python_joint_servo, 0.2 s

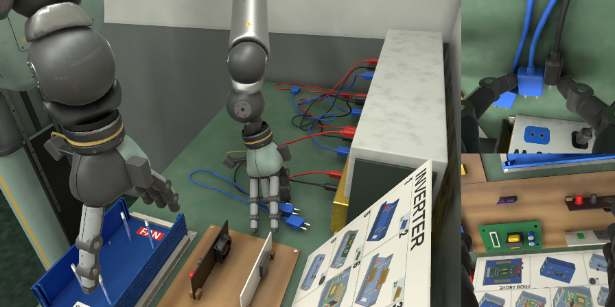R joints 124 50 -125 117 -74 15 62, 474 -282 215, 0 0 -100, 0 100 0, 126, tips 0 -75 145, 23 74 147, 0 74 147, -23 74 147. L joints 87 18 -115 93 -55 -23 74, 576 50 21, 34 -6 -94, -1 100 -7, 36, tips 0 28 145, 23 -101 130, 0 -27 147, -23 -103 129. Torso joints 777. Base. Camera 759 -521 567, -38 73 -57, 91 42 -7
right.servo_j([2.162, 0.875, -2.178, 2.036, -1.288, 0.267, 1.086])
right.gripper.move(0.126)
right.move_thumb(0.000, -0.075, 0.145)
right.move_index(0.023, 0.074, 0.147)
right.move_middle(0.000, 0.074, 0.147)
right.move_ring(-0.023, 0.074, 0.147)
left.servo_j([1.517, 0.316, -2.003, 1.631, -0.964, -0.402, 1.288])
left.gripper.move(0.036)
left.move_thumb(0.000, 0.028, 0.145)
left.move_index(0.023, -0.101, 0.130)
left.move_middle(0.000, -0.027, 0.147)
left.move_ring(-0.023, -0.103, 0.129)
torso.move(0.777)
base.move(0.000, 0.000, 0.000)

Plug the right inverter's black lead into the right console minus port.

right.servo_j([2.162, 0.874, -2.178, 2.035, -1.288, 0.267, 1.086])
left.servo_j([1.513, 0.307, -2.002, 1.617, -0.961, -0.399, 1.284])
left.gripper.move(0.022)
left.move_thumb(0.000, 0.025, 0.145)
left.move_index(0.023, -0.103, 0.129)
left.move_middle(0.000, -0.021, 0.145)
